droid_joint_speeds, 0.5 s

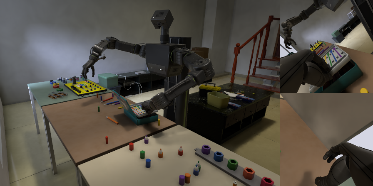R joints 111 51 -112 103 75 -55 49, 581 -199 217, 0 0 -100, 98 18 0, 44, tips 13 11 104, 20 67 105, 5 68 105, -9 33 55, -18 33 50. L joints 83 66 -110 83 153 -73 -107, 428 285 69, -13 -34 -93, 16 92 -36, 0, tips 12 -35 103, 19 -44 105, 5 -44 105, -9 -36 47, -18 -35 43. Torso joints 659. Base. Camera 1061 1058 517, -56 -77 -31, -81 59 0

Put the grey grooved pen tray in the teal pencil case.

[0.00, 0.00, 0.00, 0.00, 0.00, 0.00, 0.00, 0.46, 0.000, 0.000, 0.000, 0.000, 0.000, 0.000, 0.000, 0.000, 0.000, 0.000, 0.000, 0.000, 0.000, 0.000, 0.000, -0.05, 0.00, 0.03, 0.01, -0.01, 0.06, -0.10, 1.00, 0.000, 0.000, 0.000, 0.000, 0.000, 0.000, 0.000, 0.000, 0.000, 0.000, 0.000, 0.000, 0.000, 0.000, 0.000, 0.000, 0.000, 0.000, 0.000]
